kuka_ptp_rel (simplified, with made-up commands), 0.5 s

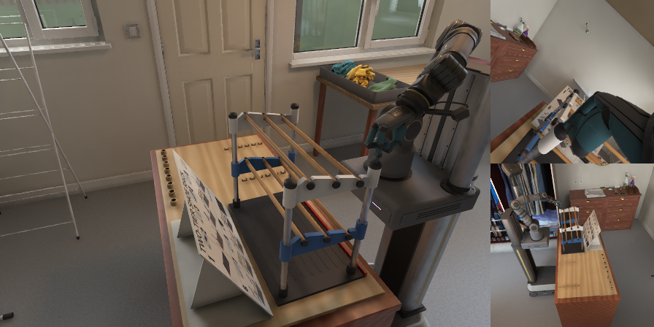R joints -7 -34 38 128 -19 39 58, 327 231 371, 26 9 -96, 96 2 27, 0, tips 18 37 67, 14 41 105, 5 36 63. Torso joints 589. Base. Camera 759 690 704, -25 -82 -51, -95 31 -2

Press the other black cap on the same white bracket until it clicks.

PTP_REL {A1 -0.20, A2 0.26, A3 -3.01, A4 -4.39, A5 1.96, A6 3.35, A7 -5.07}
SET_index({index_x 0.8, index_y -0.2, index_z -1.4})
